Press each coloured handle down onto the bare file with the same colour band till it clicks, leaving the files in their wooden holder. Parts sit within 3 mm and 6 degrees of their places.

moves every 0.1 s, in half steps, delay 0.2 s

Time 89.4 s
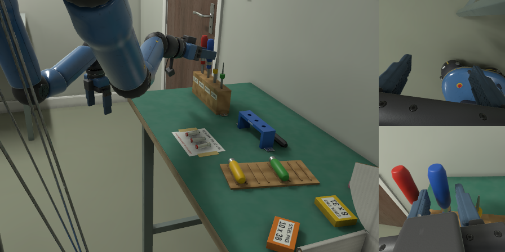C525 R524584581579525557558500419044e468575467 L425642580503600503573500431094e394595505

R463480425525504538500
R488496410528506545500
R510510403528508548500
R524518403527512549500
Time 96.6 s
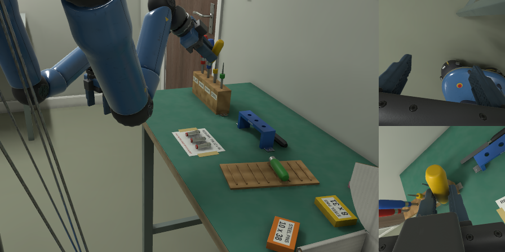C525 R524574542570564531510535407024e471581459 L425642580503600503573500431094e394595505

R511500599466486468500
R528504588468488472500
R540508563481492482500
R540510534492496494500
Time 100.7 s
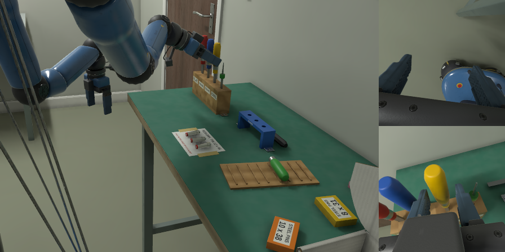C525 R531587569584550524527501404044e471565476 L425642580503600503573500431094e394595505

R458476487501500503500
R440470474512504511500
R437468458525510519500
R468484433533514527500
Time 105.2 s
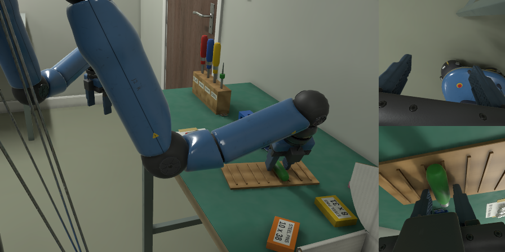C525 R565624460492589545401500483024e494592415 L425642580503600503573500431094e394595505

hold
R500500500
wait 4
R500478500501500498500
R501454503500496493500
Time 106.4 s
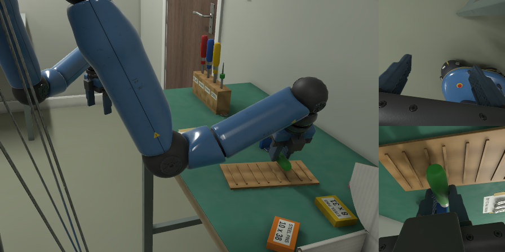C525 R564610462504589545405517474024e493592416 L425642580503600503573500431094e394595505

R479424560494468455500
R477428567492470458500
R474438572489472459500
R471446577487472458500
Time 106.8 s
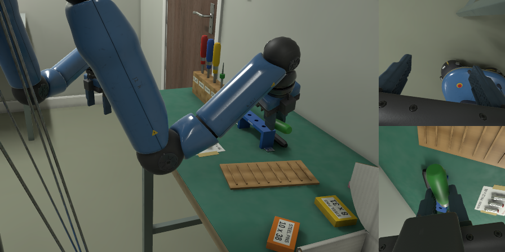C525 R560594473521587544422542454024e491592421 L425642580503600503573500431094e394595505

R466454580486472457500
R463460584483474457500
R462468585482474459500
R461472584479476459500
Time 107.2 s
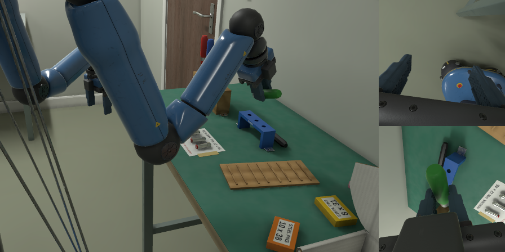C525 R553583491540582542451557434024e487592430 L425642580503600503573500431094e394595505

R459478583478478461500
R458480585475478462500
R457482586475478462500
R457484586475480462500
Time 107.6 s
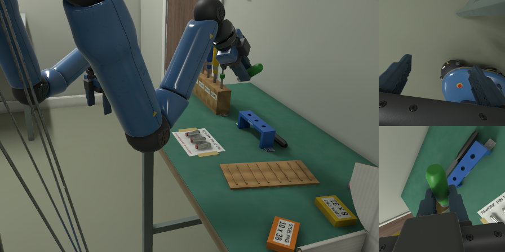C525 R544577510557573537483555418024e481590440 L425642580503600503573500431094e394595505

R459488586471482464500
R461488587470484466500
R464490589468484464500
R472492592468486464500
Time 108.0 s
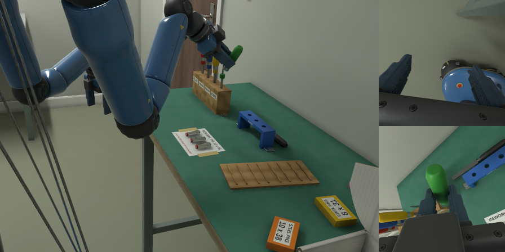C525 R535574529572562532509537407024e474586452 L425642580503600503573500431094e394595505

R490498590469488467500
R509504580471490471500
R524506557481494482500
R531508533492496494500
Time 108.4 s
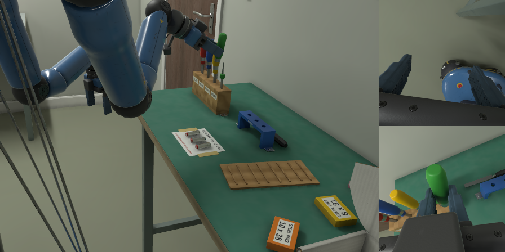C525 R531573550584548526525508403024e471577464 L425642580503600503573500431094e394595505

R524504511498498499500
R510500499
hold
hold
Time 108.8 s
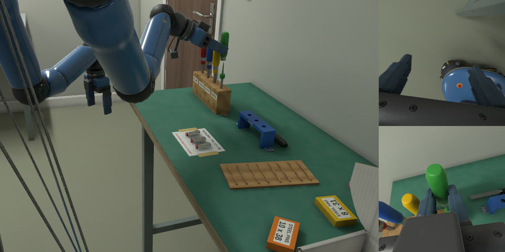C525 R535574556586545525528500404024e472574467 L425642580503600503573500431094e394595505

R500508500
R500514500500502500500
R500518500
R500522500
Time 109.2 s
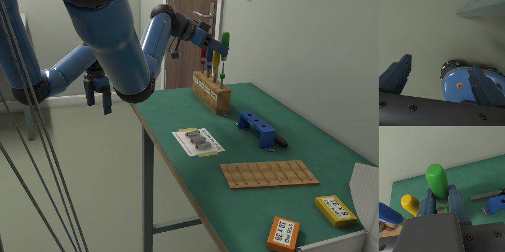C525 R535575556586545524527500404024e472575467 L425642580503600503573500431094e394595505

R499530497
R499536497
R500538500
R500532500
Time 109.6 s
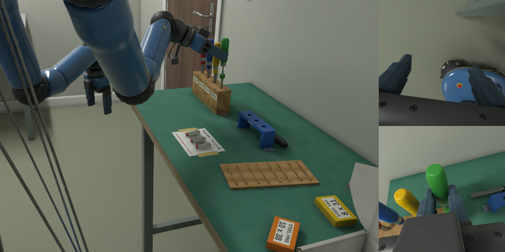C525 R535581556586545524527500404024e472576466 L425642580503600503573500431094e394595505

R500526500499500502500
R500522500499500504500
R501530498497500508500
R503534499
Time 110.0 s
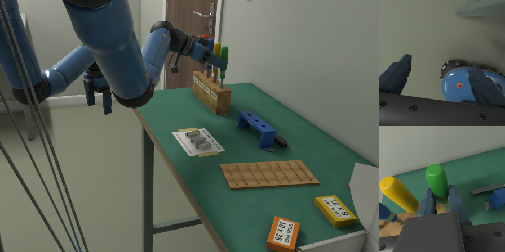C525 R535586556586544524527500404024e472576465 L425642580503600503573500431094e394595505

R502536501
hold
R503526499496498507500
R503514499497498505500
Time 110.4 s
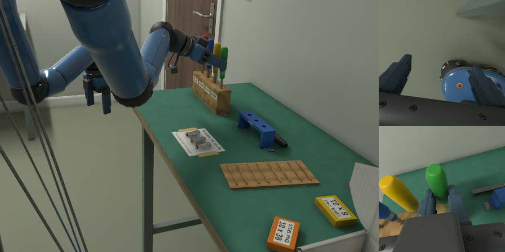C525 R535586556587544524526501404024e472576465 L425642579503600503573500431094e394595505

R503502499498500503500
R501490498
hold
R498490499
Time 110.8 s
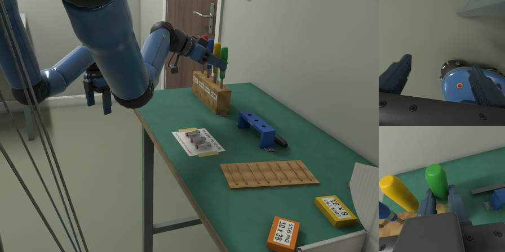C525 R535586556586545524527500404024e472577465 L425642580503600503573500431094e394595505

hold
hold
hold
R500506500
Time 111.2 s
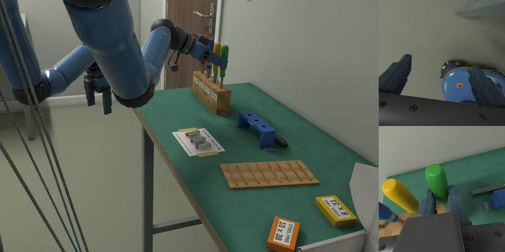C525 R535585556586545524527500404024e472576465 L425642580503600503573500431094e394595505

R500512500500500500520
hold
hold
hold
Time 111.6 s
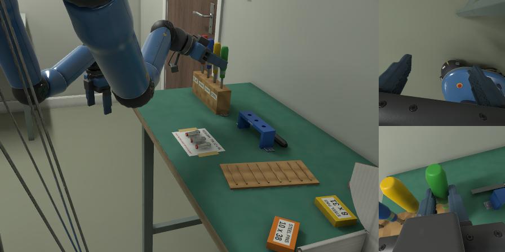C525 R536586556586545524527500404024e472577465 L425642580503600503573500431094e394595505

hold
hold
R497498498
R482492495
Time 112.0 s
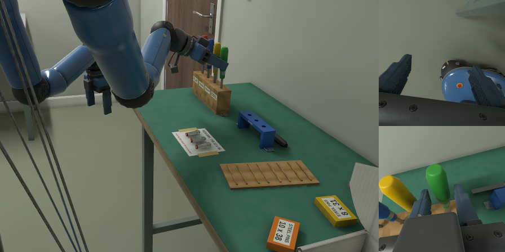C525 R535587556586545524527500404044e472577465 L425642580503600503573500431094e394595505

R463484490499500502500
R442474483496500509500
R427466480495498518540
R422458479495498526540
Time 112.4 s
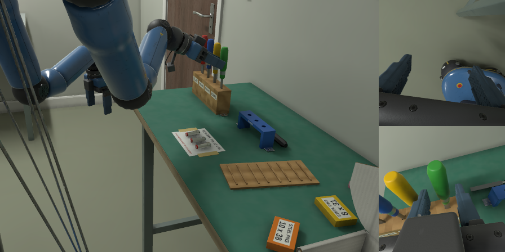C525 R530584554585547524527500404044e469578464 L425642580503600503573500431094e394595505

R422452479494498530540
R427448480494498530540
R435450483494500527540
R448458487493500522535
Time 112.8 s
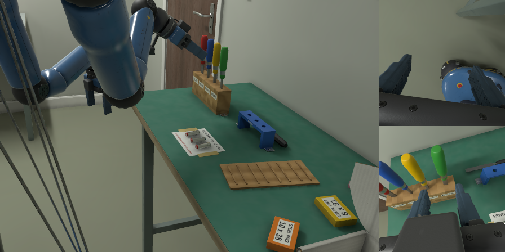C525 R513575550574563524529502404048e465576467 L425642580503600503573500431094e394595505

R465470491496500514500
R482484495497500508500
hold
R501498498500500500500
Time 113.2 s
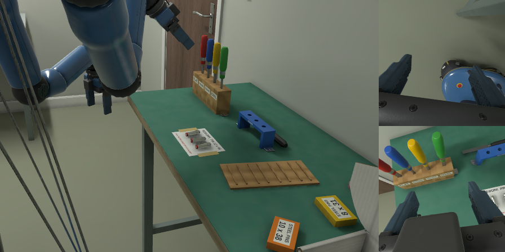C525 R503567547564574521529502404089e464571471 L425642580503600503573500431094e394595505

hold
hold
R500500500
hold
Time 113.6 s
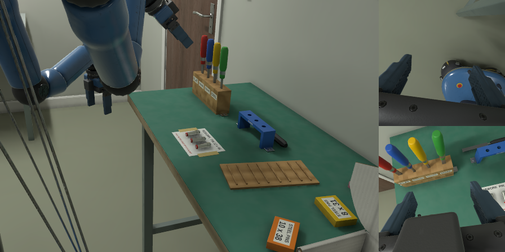C525 R502566547564574521529502404090e464571471 L425642580503600503573500431094e394595505

hold
hold
hold
hold
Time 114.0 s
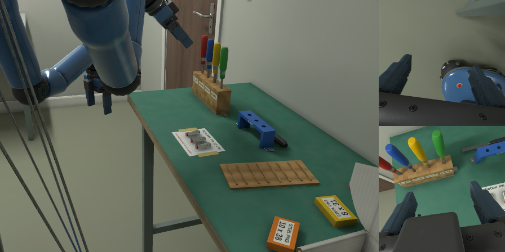C525 R502566547564574521529502404090e464571471 L425642580503600503573500431094e394595505

hold
hold
hold
hold
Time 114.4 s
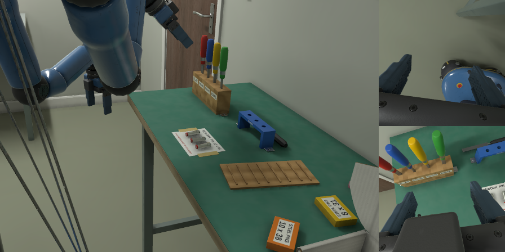C525 R502566547564574521529502404090e464571471 L425642580503600503573500431094e394595505

done
